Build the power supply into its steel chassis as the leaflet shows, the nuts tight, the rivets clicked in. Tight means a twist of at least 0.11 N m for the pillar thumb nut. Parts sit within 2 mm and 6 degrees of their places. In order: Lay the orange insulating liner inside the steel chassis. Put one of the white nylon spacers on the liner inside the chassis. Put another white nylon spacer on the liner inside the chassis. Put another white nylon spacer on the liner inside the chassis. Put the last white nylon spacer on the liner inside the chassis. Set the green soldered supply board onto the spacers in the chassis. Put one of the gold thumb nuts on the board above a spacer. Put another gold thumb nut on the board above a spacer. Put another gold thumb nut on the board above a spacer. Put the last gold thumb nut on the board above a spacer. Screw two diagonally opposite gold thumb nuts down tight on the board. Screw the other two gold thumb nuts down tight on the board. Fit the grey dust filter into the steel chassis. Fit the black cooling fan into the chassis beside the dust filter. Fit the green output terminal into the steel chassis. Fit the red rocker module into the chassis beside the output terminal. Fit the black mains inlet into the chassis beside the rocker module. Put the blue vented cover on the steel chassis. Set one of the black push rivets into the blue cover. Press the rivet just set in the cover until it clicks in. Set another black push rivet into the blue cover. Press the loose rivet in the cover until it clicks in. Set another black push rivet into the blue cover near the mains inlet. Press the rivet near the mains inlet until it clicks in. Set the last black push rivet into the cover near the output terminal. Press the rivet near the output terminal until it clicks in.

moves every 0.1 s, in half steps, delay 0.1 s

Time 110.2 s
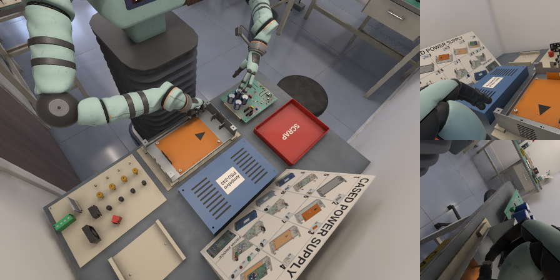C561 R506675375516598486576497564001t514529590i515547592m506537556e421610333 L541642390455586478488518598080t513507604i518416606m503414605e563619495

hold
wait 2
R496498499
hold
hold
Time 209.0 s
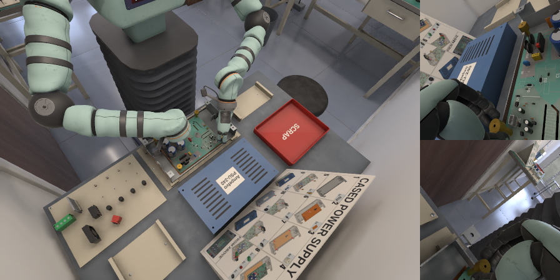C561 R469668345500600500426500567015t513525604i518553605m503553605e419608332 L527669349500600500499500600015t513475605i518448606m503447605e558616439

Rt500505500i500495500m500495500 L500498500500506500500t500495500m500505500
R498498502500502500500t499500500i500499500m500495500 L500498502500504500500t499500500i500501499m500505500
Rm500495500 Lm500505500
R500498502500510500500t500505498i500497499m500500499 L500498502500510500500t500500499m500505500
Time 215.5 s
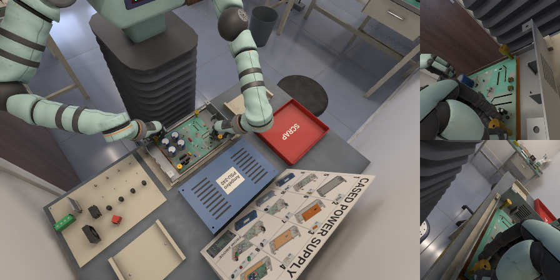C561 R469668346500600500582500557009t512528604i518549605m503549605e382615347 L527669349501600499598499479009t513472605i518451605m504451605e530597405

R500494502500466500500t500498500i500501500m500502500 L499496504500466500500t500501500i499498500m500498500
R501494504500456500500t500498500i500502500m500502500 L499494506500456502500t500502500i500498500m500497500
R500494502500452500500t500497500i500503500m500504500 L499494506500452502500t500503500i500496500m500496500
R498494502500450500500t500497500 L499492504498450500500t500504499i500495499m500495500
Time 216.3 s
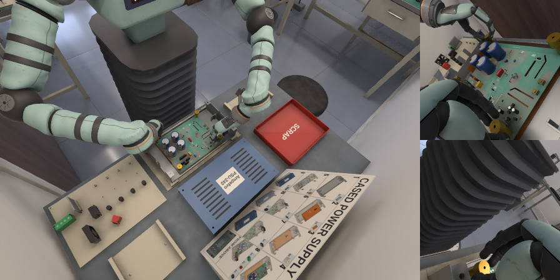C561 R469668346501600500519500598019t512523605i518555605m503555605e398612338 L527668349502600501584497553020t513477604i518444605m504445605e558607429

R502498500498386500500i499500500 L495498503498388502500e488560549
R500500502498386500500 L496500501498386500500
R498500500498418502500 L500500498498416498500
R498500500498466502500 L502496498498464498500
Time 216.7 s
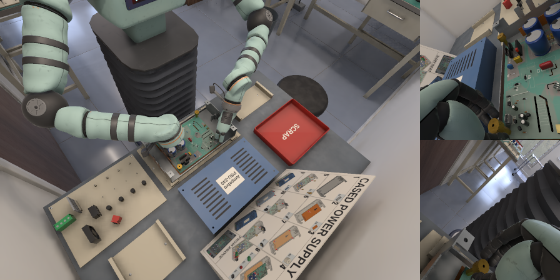C561 R469668346500600501431500573019t513523605i518555605m503556605e418608332 L526669350500600501507499600020t513477604i518444605m504445605e556619440

hold
hold
R500496502
hold
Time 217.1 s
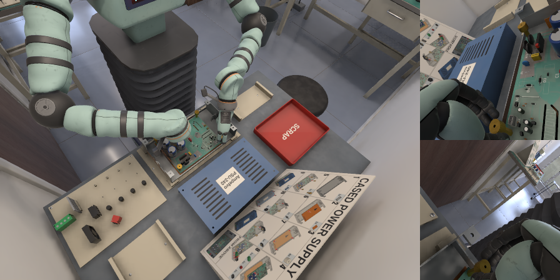C561 R469668346499600500426499567019t513523605i517555605m503556605e419608332 L526669349500600500499500600020t513477604i518444605m504445605e556620440

Rt500504500i500496500m500496500 Lt500496500i500502500m500504500
R498498502500500498500t500505500i500495500m500495500 L500498502500504500500t500495500i500503500m500505500
R498498502t500505500i500494500m500495500 L500498502498506500500
R498496502500502500500t499500500i500494500m500495500 L500498502498504500500t499496500i500503500m500505500
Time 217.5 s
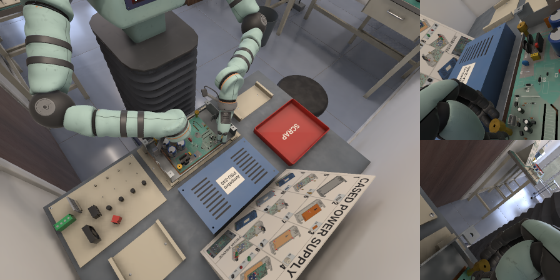C561 R469668346500600500426500567014t513526605i517552606m503553605e419608332 L527669349500600501500499600016t513475604i518446605m504447605e556620440

Ri500499500m500495500 L498498502500504500500t499498500i500503500m500505500
R501498504500502500500m500497500 Lt500501500i500504500m499500500
R500498502500516500500t501508498i500495498m501499499 L500498502500516500500t500496499i500501500m500501499
R500498502500558500500t501513496i500492497m501499498e467514509 L498498502500558500500t501491497i500503499m500503498
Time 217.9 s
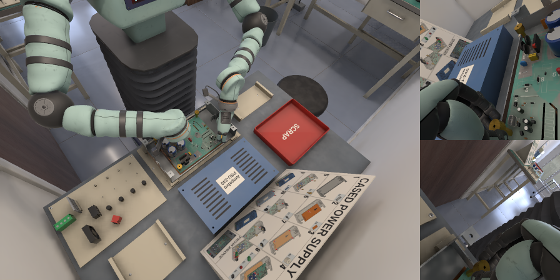C561 R469668346500600500427500568012t513525605i518550606m503549606e418608332 L526669349500600500503500600012t513473605i518448605m503450606e556619440

R499498504500596500500i500492497m501498498 L499498504500594500500t501488496i500504498e529448474
R499496504500610500500t501511497 L500496502500608500500t501490497
R499496504500612498500t502512497i499492498m500497499 L500496502500612500500t500490497i499505498m501505498
R499498504500614498500t502513496i499491497 L500496502500614500500t500489496i499506498
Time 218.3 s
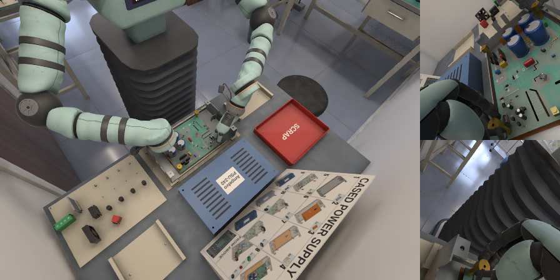C561 R469668346500600500491500600009t512527604i518549605m504549605e402612336 L527669349501600501568499573009t514471604i518449605m503450605e559609432

R499498504500608500500t503515496m500496499 L498496502498612500500
R501496504500586500500t503515495e434514536 L496496503498590502500t499489496
R501496504500562498500t504515495m500496498 L496496503500564500500
R501498504500552498500 L498496502502554498500
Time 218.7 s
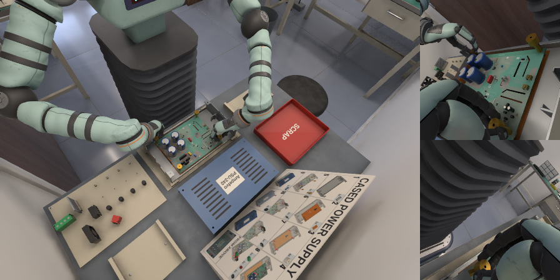C561 R469668346499600500555500583008t512528605i519548605m504549605e389614342 L527669349500600499599500514009t515471604i517449605m504451605e549606420

R501498504500552500500 L498498502502550498500e390450418
R501496504500538500500 L495496507502532500500e399452435
L494496509t496490497i500508498
R501496504500502500500
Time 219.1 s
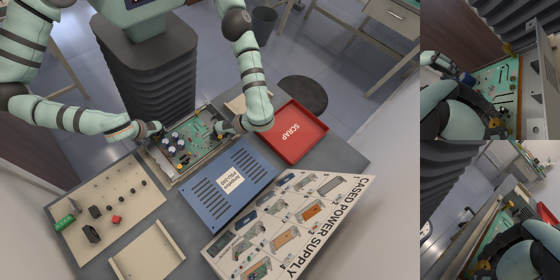C561 R469668346500600500582500557008t512528604i519549605m503549605e382615347 L527669349499600500598501481009t515472604i517450604m504452605e530597405

Lt497488496i500505498m500502499
Rt504513496
Rt502507498i499496498m500498499 L497496507500500498500t499494498i500502499m500501499
Rt500501500i500501500m500501500 Lt501500500i500500501m500501500e518510511
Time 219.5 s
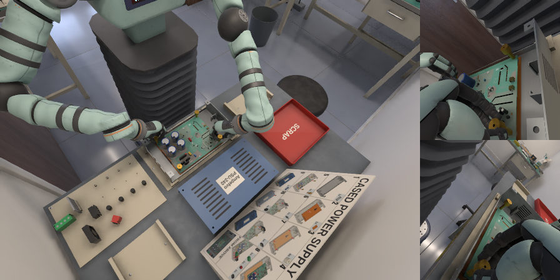C561 R469668346500600500582500557008t512528604i519549605m503549605e382615347 L527669349499600500598500480009t514472604i518450604m504451605e530597405

R499496504500486500500t500499500 L497496505500486498500t501502500i500499500m500499500
R500496502500466500500t500498500i500502500m500502500 L497494507500466500500t500502500i500499500
R500494502500456500500t500498500i500502500m500502500 L500494508500456502500t499502500i500498500m500497500
R500494502498454500500t500497500i500503500m500503500 L499494506500454502500i500497500m500497500
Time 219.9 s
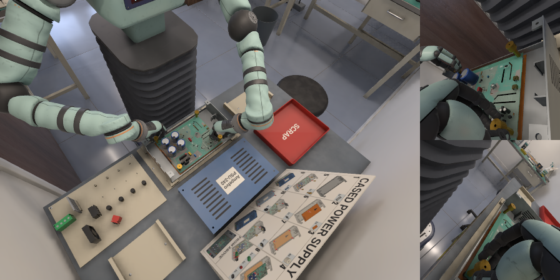C561 R469668346500600500572500570013t512525605i519551605m503551605e385614344 L527668349501600500600499497013t515475604i518448605m504450605e545604416

R498494502498452500500t500496500i500504500m500503500 L497494505500452500500t500501500i500498500
R498494502500432500500i500503500 L498496502500432500500i499500500m500498500
R500496502500404500500t500499500i500503500m500502500 L500496502500404500500i500501500
R502496502500388500500t501501500e593492465 L503496504498390500500m500498500
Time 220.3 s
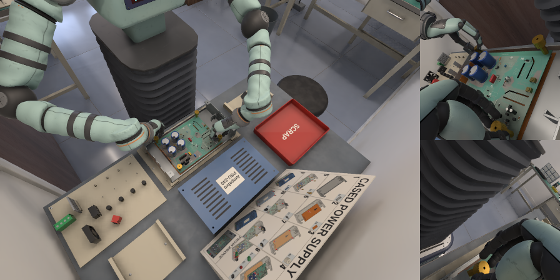C561 R469668346500600500541500591019t512522605i519554605m503554605e392613340 L526668349501600501594499534016t515476604i518446605m504448605e553608425

R502496500498386502500i499501500 L501496504496388503500t499501500i500499500m500498500
R500498500498388502500i499500500 L496498503498390502500
R500500500498388500500 L496500501498388502500
R500500500498414500500 L498500500498412500500
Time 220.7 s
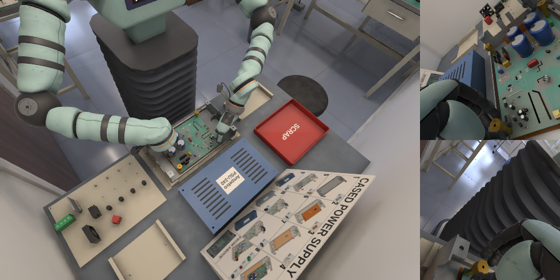C561 R469668346501600500448500586020t513523605i518556605m503555605e415609332 L527669350500600502527498596018t514476604i518446605m504445605e560615439

R498498502498460502500 L500496500498458498500t499500500i500499500
R498498502 L500498500500488498500
L500498500500498500500
R500498502500500500500
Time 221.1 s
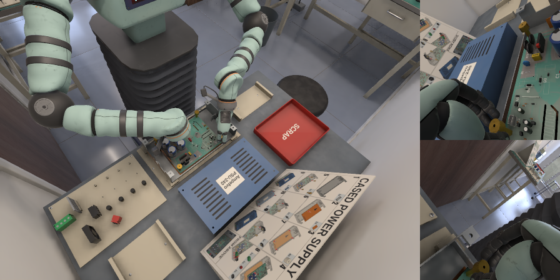C561 R469668346500600500426500567020t513523605i518556605m503555605e419608332 L526669349500600500497500600019t513476604i518445605m504445605e557619440

hold
hold
R498498502500502500500t499506500i500494500m500495500 L500498502500506498500t500495500i500504500m500504500
L500498502500510498500
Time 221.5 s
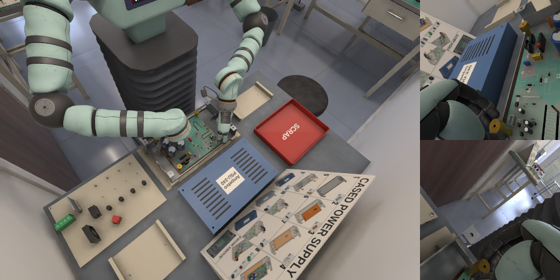C561 R469668346500600500426500567019t513523605i518556605m503555605e419608332 L527669349500600500497500600019t513476604i518445605m504445605e557619440

R500498502500502500500t500506500i500494500m500495500 Li500504500m500504500
Rt500501500i500494500m500495500 L498498502500504500500t499500500i500504500m500504500
R499498504500502500500t500500499i500499499m500497500 Li500499500m500504500
R498498502500510500500t500508498i500495498m500499499 L498496502500510500500t500501500m500504500
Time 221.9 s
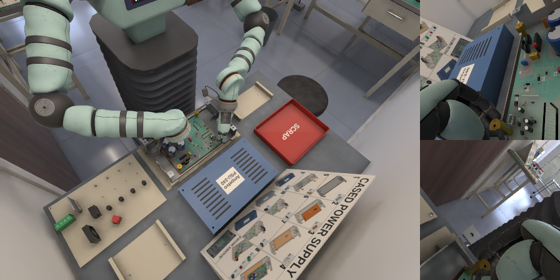C561 R469668346500600500427500568011t513527605i518551606m503550606e418608332 L527669349501600500502500600012t513473605i518448605m504449605e558618440

R498498502500548500500t501514496i499493497m501499499 L498498502500550500500t501494499i499503499m500500499
R499498504500590500500t501518494i499491497m501497498e446518513 L499500504502590500500t501490497i499507498m500501498
R499496504500606500500t502516495 L501498504500604500500t500493498i500505499m500501499e511454465
R499496504500608500500i499491497m500496498 L500496502498606500500t500493498i500505499m500502499
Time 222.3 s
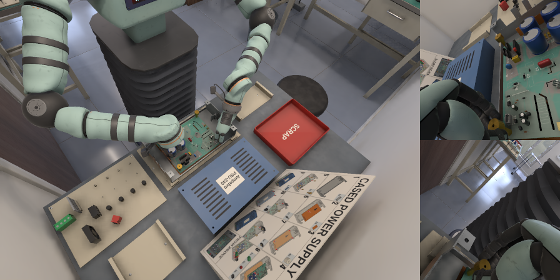C561 R469668346500600500465500594009t512528605i518549605m504549605e408611334 L527669349501600501547498588010t514472604i518449605m503450604e562609435

R499498506500612498500 L500494502500610500500t499492498m500503500
R499498506500614498500 L500496502500614502500t499490497i499506498m500503499
R501496504500590500500e430514537 L498496502498592502500t499489496i499507497
R501496504500558500500 L496496503500560502500t499488496i499508497
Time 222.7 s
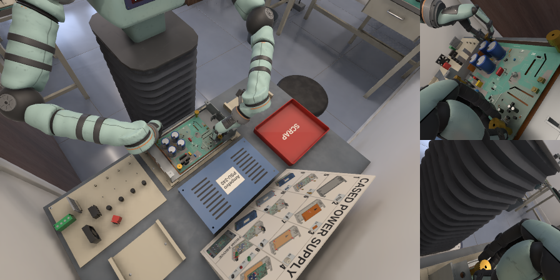C561 R469668346500600500538501592009t511528605i518548605m503549605e393613340 L527669349501600500594499534009t514472604i518449605m503451605e554607425

R501496504500542498500t504514496i500493498m500497499 L498496502502544500500
R501496504500540498500t504512496i500494498 L498496502500540498500
R501496504500540500500t504514496i499493498 L498496502500540498500
R501498504500538500500t504515495i499492497 L497496505502534498500e399456433
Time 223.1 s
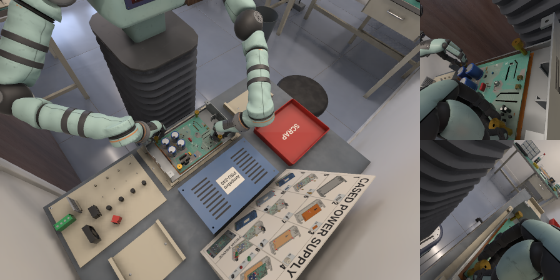C561 R469668346500600500570500571009t511528605i518549606m503549605e385615345 L527669349499600499600500496009t514472604i518450605m503451604e543603414

R501496504500524498500t504516495 L495496507502520498500e416464450
L494496509
Rt504514495 Le489496496
R501496504500500500500t504513496i499492497 Lt497488495
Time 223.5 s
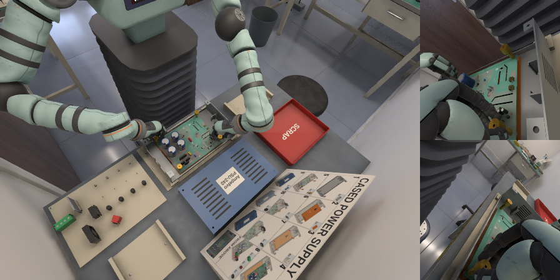C561 R469668346500600500582500557008t512528605i518549606m503550605e381615347 L527669349500600499598500480009t514472604i517450605m503452604e527596404

hold
Rt503512496i499493497 Lt498489497i500506498
Rt501505498i500497499m500499499 L497496505t500495499i500503499m500501500e520510508
R501496504500498500500t499500500i500501500m500501500 L497496505500498500500t501500500i500499500m500499500e545522521
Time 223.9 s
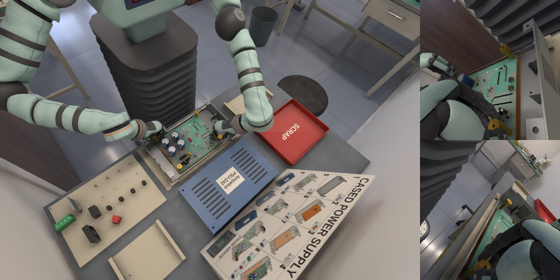C561 R469668346500600500582500557009t512528605i518549605m503549605e381615348 L527669349500600499598500480009t513472604i518450605m503451604e527596404

R501496504500482500500t500499500i500501500m500501500 L497496505500482500500t501501500i500499500e579536547
R500494502500462500500t500499500i500502500m500502500 L497494507500462500500t500502500i500498500m500498500
R500494502498452500500t501498500i500502500m500503500 L500494508500452502500t500502500i500498500m500497500
R500494502498450500500t501496500i500505500m500505500 L499492506500450502500t500502500i500497500m500497500
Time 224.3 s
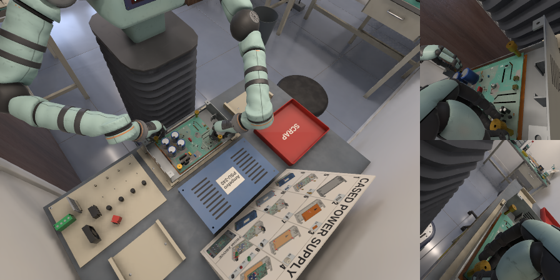C561 R469668346500600500573500568013t512526605i518551605m503551605e384615345 L527669349501600500600499494013t514475605i518448605m503450604e543602413

R498494502500442502500t500497499m500504500 L499494504500440500500i500499500
R498496502500416502500t500498499 L501496504500416500500m500498500
R500496500500394500500t500500499 L500496502498394500500i500499500m500498500
R502496500500390500500t500501500e592490469 L500496502498390500500t499500500m500498501
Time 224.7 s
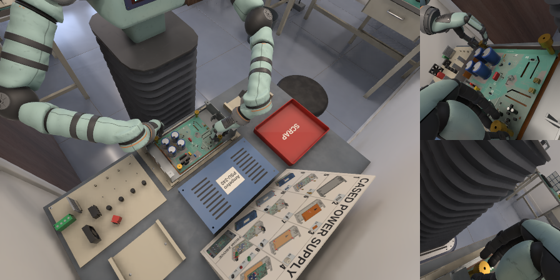C561 R469668346500600500531500595020t512522604i518555605m503555605e395612339 L527668350501600501590498543017t514476605i518446605m503447604e556607427

R500496502498392500500 L497498505498394502500e521516545
R500498502498390500500 L495500503498394502500m501499501
R500502500498394502500 L498500500498394500500t499500500e464564526
R500500500498432502500 L500498498496428501500
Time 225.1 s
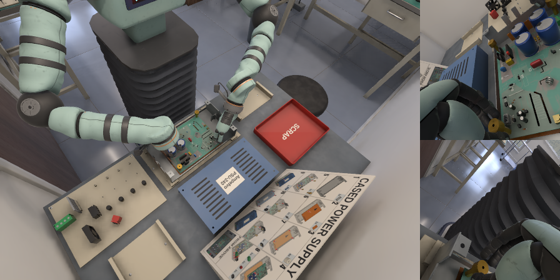C561 R469668346501600500442500581020t512523604i518555605m503556605e416609332 L526669350500600501520499598019t513476605i518445605m503445605e560615439

R500498502498476500500
L500498500500494498500
R498498502500500500500 L500498502
hold
